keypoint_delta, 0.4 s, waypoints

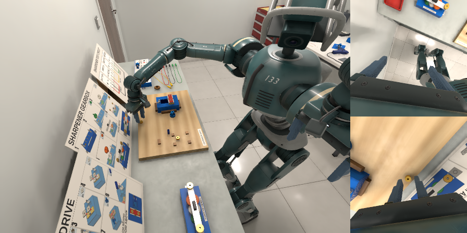R -212 649 719, -1 100 0, -50 0 -86, 31. L 300 372 266, 0 100 0, -29 0 96, 110. Base. Camera 706, -3 67 74, 100 5 0

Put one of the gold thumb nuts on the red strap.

R501522502499501500499500500 L500500500 B500500500
